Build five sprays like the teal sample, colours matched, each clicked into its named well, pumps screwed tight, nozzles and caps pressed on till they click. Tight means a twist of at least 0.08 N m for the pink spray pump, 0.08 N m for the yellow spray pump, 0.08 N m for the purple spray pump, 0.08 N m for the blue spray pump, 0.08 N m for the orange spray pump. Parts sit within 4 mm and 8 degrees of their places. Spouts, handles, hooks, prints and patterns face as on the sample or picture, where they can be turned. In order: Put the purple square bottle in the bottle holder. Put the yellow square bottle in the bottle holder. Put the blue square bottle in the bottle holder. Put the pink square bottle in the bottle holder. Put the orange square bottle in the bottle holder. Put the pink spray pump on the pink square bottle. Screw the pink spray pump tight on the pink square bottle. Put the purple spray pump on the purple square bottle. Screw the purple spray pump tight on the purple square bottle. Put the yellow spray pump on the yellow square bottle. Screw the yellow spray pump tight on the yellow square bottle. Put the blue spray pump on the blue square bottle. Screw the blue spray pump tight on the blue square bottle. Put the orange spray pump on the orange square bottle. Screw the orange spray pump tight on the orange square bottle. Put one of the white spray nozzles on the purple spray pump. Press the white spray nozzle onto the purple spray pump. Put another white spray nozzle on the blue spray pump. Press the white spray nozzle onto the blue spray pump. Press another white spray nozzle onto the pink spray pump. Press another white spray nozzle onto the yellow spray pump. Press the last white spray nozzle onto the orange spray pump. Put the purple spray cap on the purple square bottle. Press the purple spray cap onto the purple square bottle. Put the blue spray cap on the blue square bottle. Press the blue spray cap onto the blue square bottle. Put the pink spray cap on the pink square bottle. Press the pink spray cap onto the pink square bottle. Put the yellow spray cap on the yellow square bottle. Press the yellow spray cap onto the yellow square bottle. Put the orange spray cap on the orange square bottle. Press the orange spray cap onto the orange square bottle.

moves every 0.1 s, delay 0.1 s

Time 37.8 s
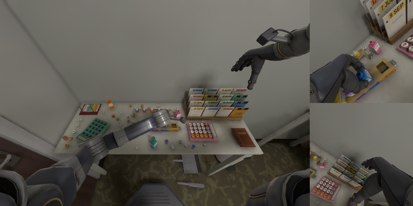C548 R586565343500600500499500600096t515488623i521606624m504606625r487607622l472604602e624560267 L516655348502600500484500401025t518475624i524433625m507435625r490457556l478458551e439616291 E500548

L498514498i497523491m498519491e497500499
L498515497498501501500
L497519497497500502500t501458481i498523492m499519491
L497519497
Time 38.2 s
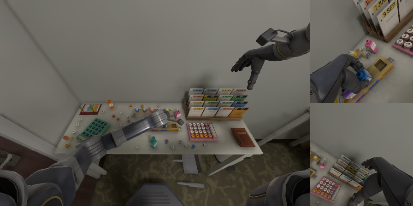C548 R586565344500600500499500600096t515488623i521606624m504606625r487607622l472604602e624561268 L516657348502600500478500403025t520474624i523433625m505436624r490457556l478458551e437616291 E500548

L497517497
L498512497499500501500
L498508497
L498507497
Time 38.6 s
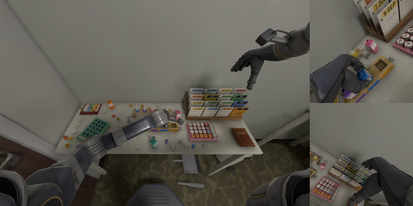C548 R586565344500600500499500600096t515488623i521606624m504606625r487607622l472604602e624561268 L516658349502600499478500403025t521475624i525433625m506437624r490457556l478458551e437616292 E500548

hold
hold
L499504498500500500500t499467487i497517495m500514494
L499501498t499488497i499506498m500505498
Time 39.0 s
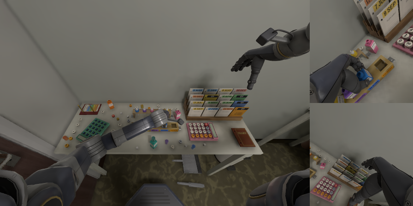C548 R586565344500600500499500600096t515488623i521606624m504606625r487607622l472604602e624561268 L516657348502600499478499402025t521475624i525433625m506436624r490457556l478458551e437616291 E500548

L499500498500501500500t500501500i500499500m500499500
L500498498t500502500i501498500m499498500
L500493498t500503500i501497500m500497500
L500487498t500504500i500496500m500497500
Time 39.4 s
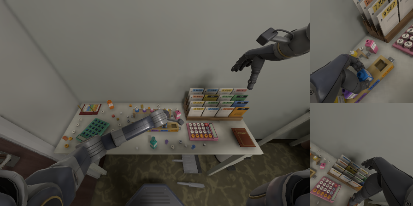C548 R586565343500600500499500600096t515488623i521606624m504606625r487607622l472604602e624560267 L516657347502600499477499403030t521478625i525431625m506434625r490457556l478458551e437616290 E500548

L499481499t497510500i499489500m500489500r500502504l500502504
L500476500500498500500t496507500i499491500m500489500r500501504l500501503
L507471506501492500500t495504500i499495500r500502507l501502506
L515469513501486500500l500500503e526478524
